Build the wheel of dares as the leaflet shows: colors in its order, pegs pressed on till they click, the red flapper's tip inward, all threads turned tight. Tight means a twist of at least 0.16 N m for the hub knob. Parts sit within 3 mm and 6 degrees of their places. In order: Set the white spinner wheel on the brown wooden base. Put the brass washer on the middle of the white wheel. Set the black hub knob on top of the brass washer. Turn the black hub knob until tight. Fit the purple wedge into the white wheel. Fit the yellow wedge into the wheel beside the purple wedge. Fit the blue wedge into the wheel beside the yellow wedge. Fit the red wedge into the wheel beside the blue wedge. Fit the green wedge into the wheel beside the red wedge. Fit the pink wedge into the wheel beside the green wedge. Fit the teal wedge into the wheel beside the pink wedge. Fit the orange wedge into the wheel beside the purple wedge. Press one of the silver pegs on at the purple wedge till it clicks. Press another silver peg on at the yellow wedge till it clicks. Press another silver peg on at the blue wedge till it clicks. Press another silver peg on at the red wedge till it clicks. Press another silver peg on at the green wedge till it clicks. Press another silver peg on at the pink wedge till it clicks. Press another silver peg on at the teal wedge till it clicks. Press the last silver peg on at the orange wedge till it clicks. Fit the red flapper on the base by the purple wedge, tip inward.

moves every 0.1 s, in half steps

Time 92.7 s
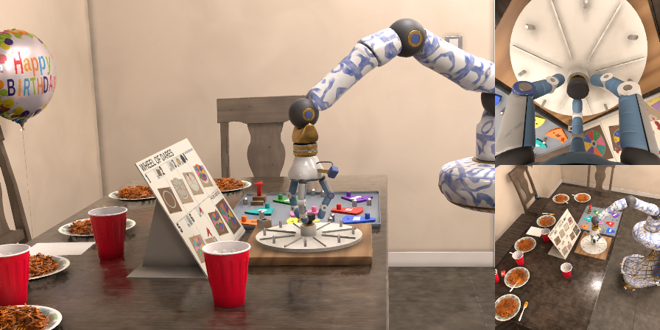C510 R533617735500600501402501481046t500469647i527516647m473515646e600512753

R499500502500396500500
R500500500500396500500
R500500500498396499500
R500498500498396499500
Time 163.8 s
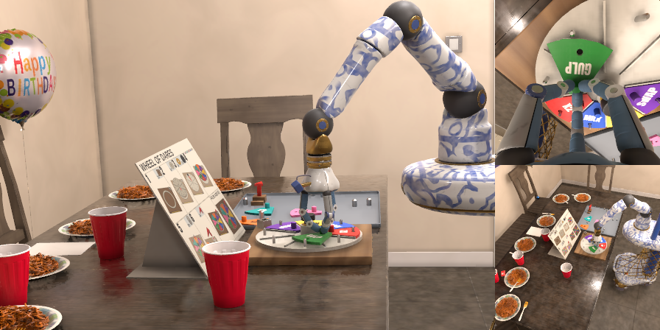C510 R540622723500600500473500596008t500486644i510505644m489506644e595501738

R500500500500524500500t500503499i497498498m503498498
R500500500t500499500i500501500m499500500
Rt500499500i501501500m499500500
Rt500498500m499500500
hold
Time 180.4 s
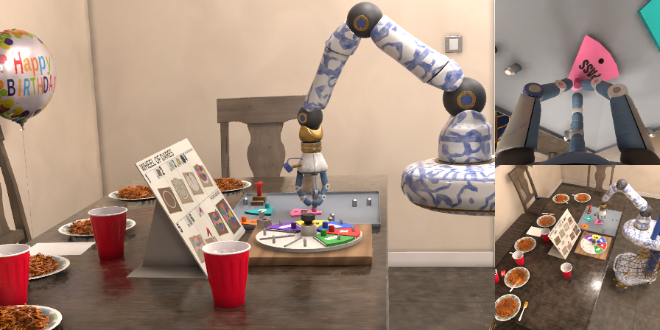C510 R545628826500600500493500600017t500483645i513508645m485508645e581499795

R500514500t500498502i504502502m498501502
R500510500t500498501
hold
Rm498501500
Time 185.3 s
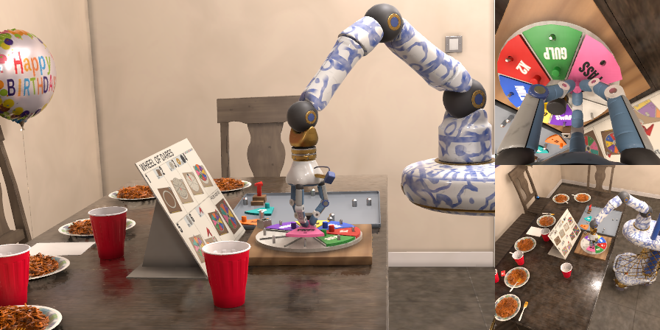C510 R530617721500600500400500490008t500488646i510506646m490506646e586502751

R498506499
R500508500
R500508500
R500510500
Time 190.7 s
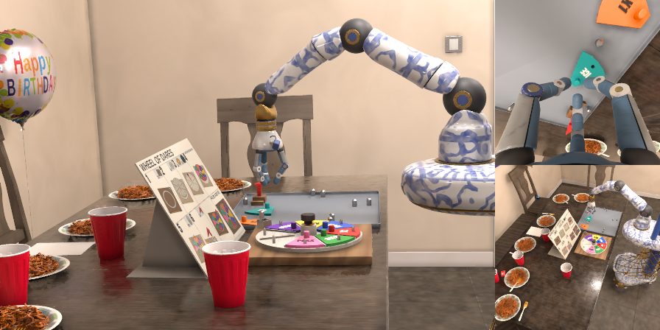C510 R514614840501600499404501526023t500480646i517510646m483510646e577509808

R490566550501504503500
R495556531
R497542516
R497524505
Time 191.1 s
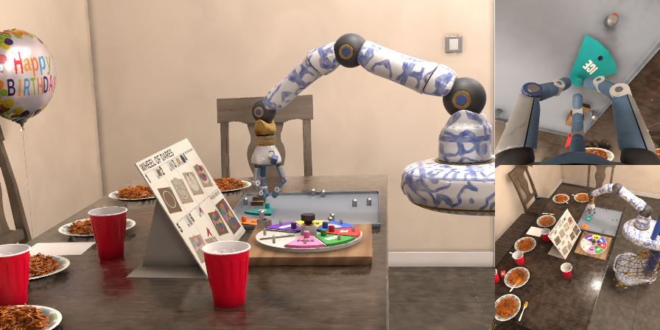C510 R513625846500600500404500528023t500480646i517510646m483510646e574519813

hold
R501500498
hold
R500500500t500501500i500499500m501499500
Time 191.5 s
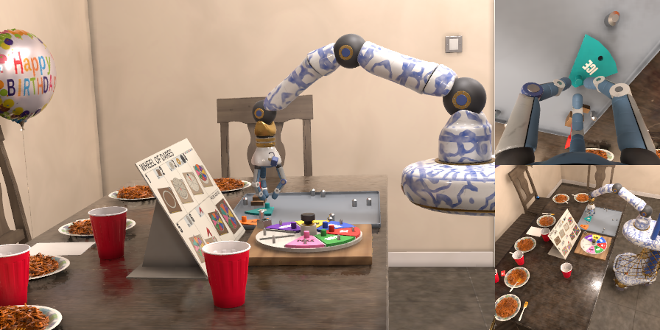C510 R513626846500600500404500528023t500480646i517510646m483510646e574520813

R498510499500498500500t500503499i496497498m504497498
R497520497500496500500t500501500i499500500m501499500
R496522498t500502499i495498498m504498498
R496518498t500498501i501501501m498501501
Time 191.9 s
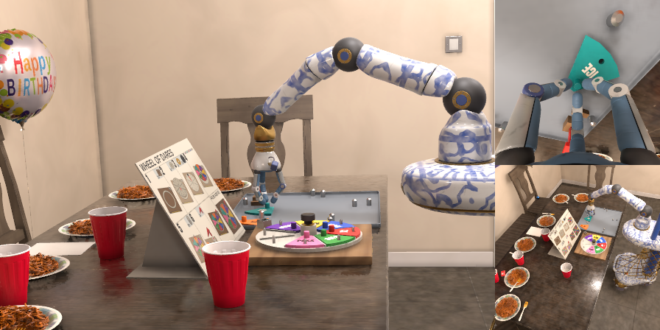C510 R512629846500600500403500526017t500482645i514508645m486508645e573522814

R500514500t500499501
R500510500i503501501
R500506500
hold
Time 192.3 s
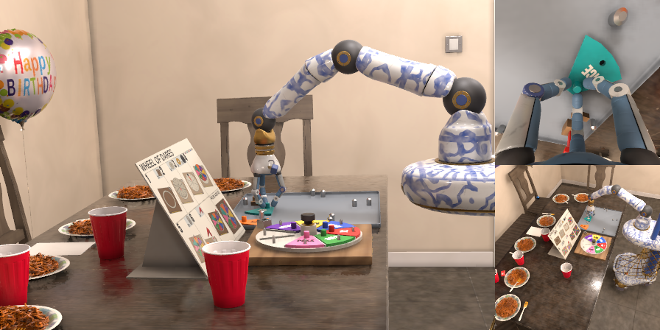C510 R512631846500600500403500526022t500481647i516509646m483509646e572524814

hold
Rt500503500i498499500m502499500
Rt500505500i496498500m504498500
Rt500505500
Rt500505500i496498500m504498500
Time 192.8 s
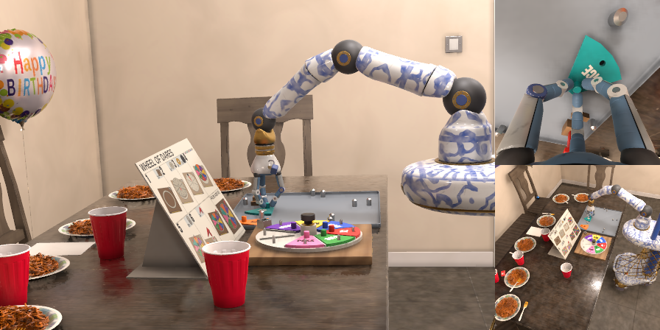C510 R512631846500600500403500526015t500485647i514508646m486508646e572524814

Rt500505500i496498500m504498500
Ri496498500m504498500
Rt500504498i495497497m505497497
Rt500511493i487492491m514491491
Rt500516489i480488485m520488485
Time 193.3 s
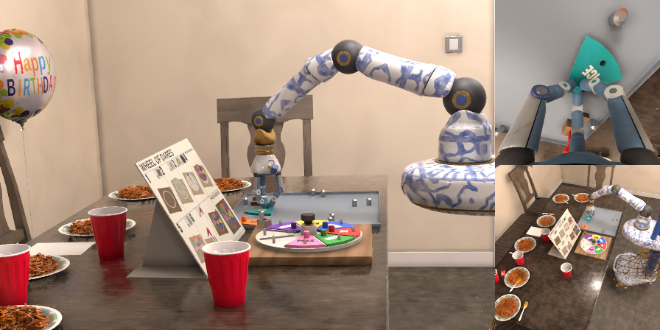C510 R512631846500600500403500526009t500488647i511506646m489507646e572523814

Rt500514492i483490489m518489488
Rt500512494i486492491m515491491
Ri485492491m515491491
hold
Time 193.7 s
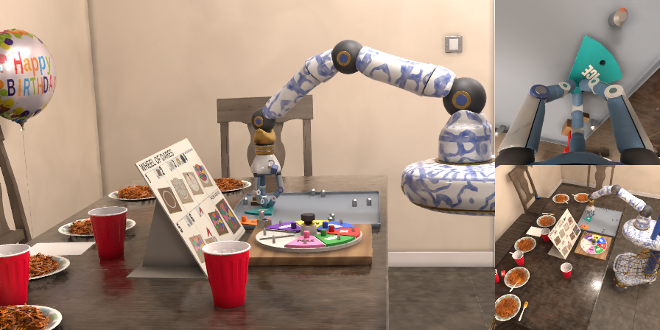C510 R512631846500600500403500526008t500489646i511506646m489507646e572524814

R500498500
R500494500
R500488500
R502484501
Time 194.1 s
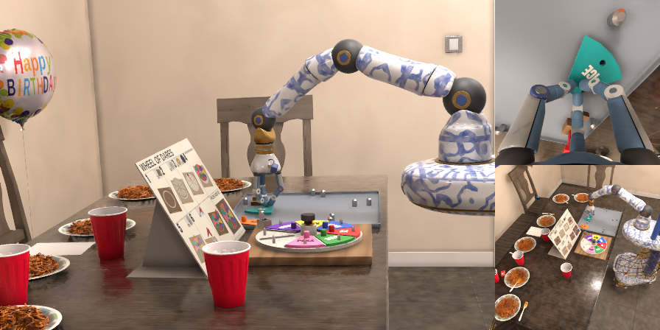C510 R512630846500600500403500526008t500489646i511506646m489507646e572523814

R501478498
R501460494
R500442485
R506430459500502500500
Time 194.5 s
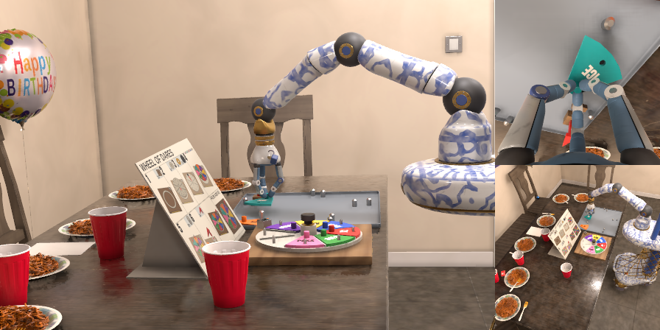C510 R512622845499600500403499526008t500489646i511506646m489507646e574517812

R508426431501506498500
R510432408501508498500t500513493i484492490m516489489
R511444395498510499500t500515491i482491488m518488487
R512464384498514499500t500517490i480490486m520487485
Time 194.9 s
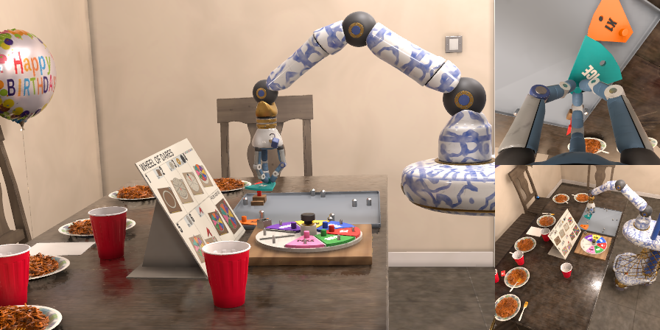C510 R513608827499600501405499531008t500489646i510506645m489506646e579503801

R512486378499516497500i479489486m521487485e511468428
R514498374499516497500t500517490e507476426
R514500374498516499500t500512494i485493491m515490490
R513500376498516499500t500514493i483492490m517489489
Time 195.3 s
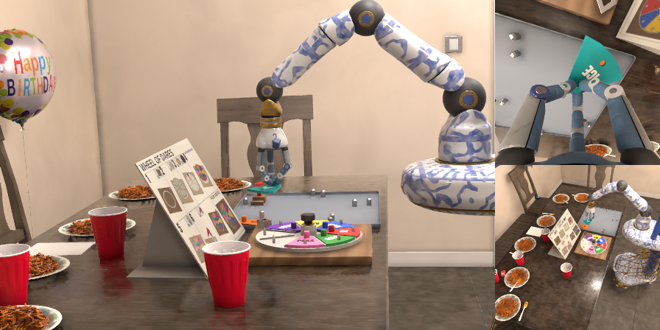C510 R516606800499600500409499542007t500489646i510506645m489506646e582497786

R513500376500516500500t500515491i481490487m519488486
R512500373500516500500t500518490i479489486m521486485
R512500373498518499500
R513500376498516499500t500517490
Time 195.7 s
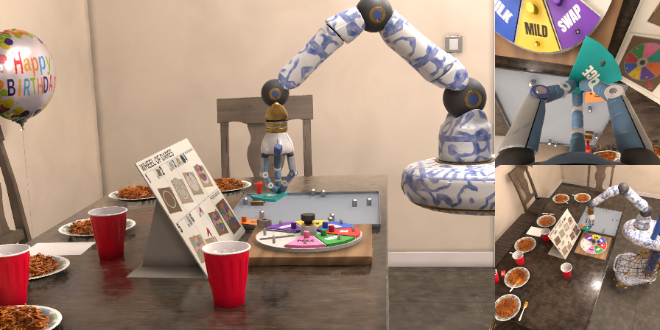C510 R518606773499600500415499553007t500489646i510506645m489506646e584495772

R514500374498516499500
R514500374500514500500
R512500378500512500500
R511504382498510499500
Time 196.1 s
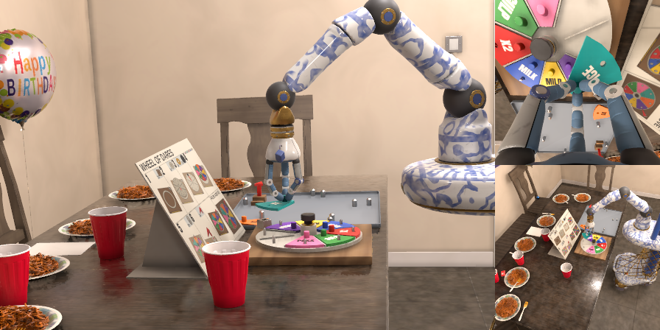C510 R520607746500600501422499562007t500489646i510506645m489506646e586497758

R512512393498508499500
R508526416
R507538442t500515492i482491488m519488487
R503542469t500512493i485492490m516490489
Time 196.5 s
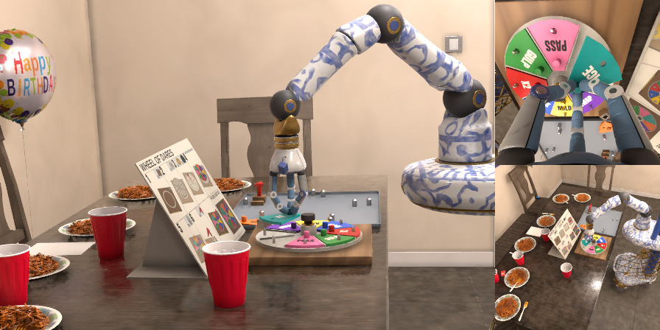C510 R521611729500600500424500565007t500489646i510506645m489506646e586503749

R501536489t500512494i486493491m515490490
R500522500
hold
hold
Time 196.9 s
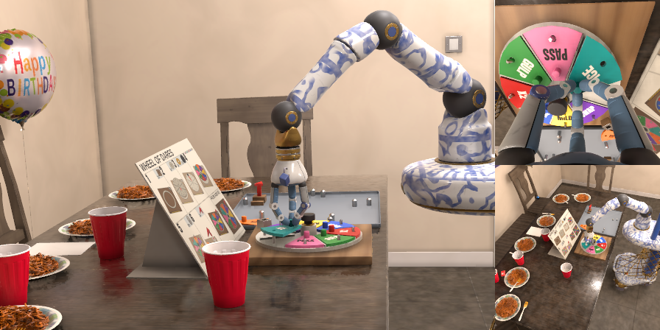C510 R522617726500600500424500565008t500489646i510506645m489506646e584506747

hold
R497502501499498502500
R496504500501494503500
R497506501
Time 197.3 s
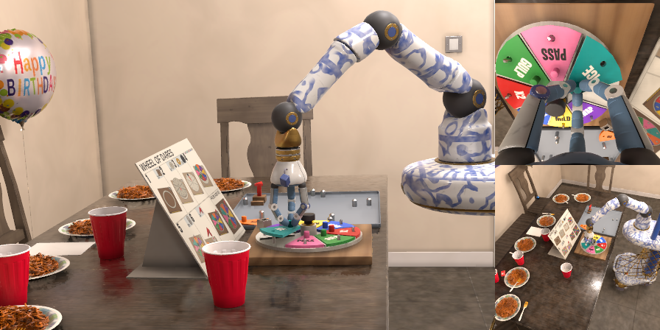C510 R521618726499600500422499563008t500489646i510506645m489506646e584506747

R500508500
R500510500
R500512500
R498512499
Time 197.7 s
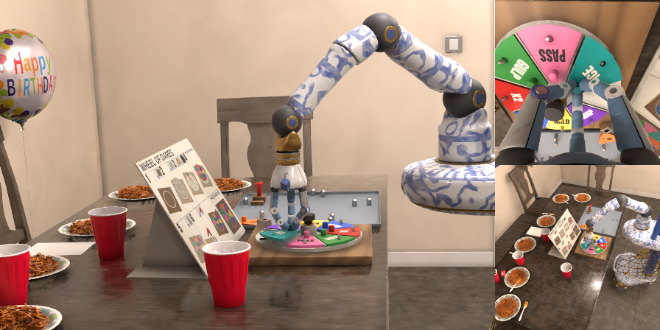C510 R521620726499600500422499563008t500489646i510506645m489506646e583507747

R498512499
R498512499
R500512500
R500510500
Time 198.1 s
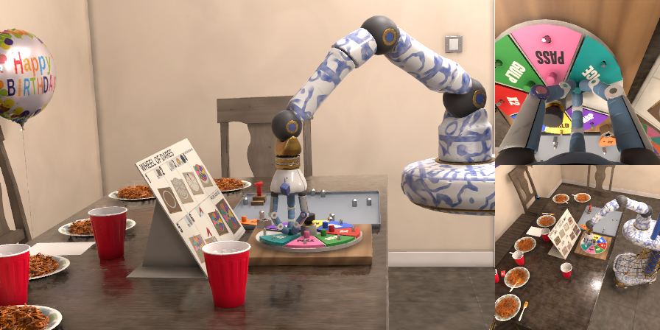C510 R521623726499600500422499563008t500489646i510506645m489506646e582509746

R502506501t500513493i485492491m517490489
hold
Rt500512493i486493492m516490490
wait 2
R500500500t500506497i493496496m508495495
Rt500500501i499500500m501500500
Rt500499500i501500500m499500500
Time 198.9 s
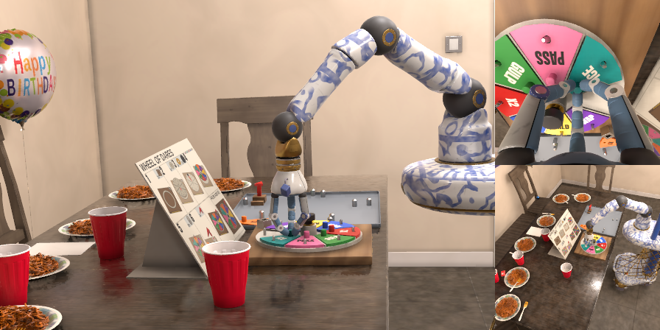C510 R521623726499600500422499563011t500487647i511507646m487507646e582509746

Rt500499500i501501500m499501500
Rt500498499i502501499m499501499
Rt500497500i502501500m498501500
Rt500496500i503502500m497502500
hold
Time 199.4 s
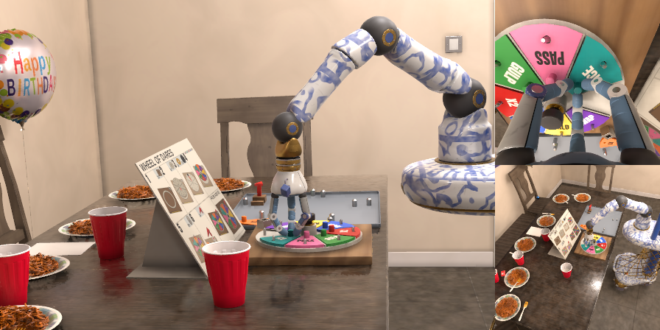C510 R521624726499600500422499563017t500483646i514508646m485509646e582509746

Rt500497500
Ri502501500
Ri502501501
Rm499500501
hold
Rt500499500
hold
R500496500
R500492500
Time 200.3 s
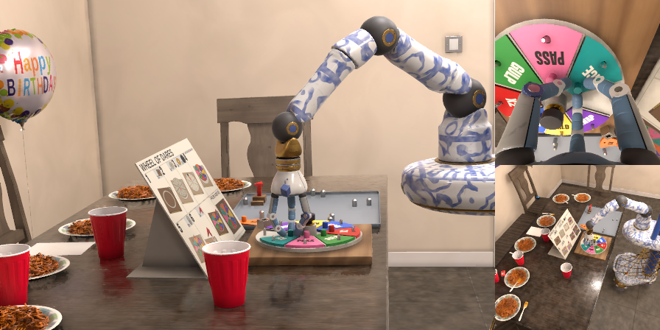C510 R521623726499600500422499563023t500480646i517510647m483510647e582509746

R500486500
R499482502
R500470504
R497454512
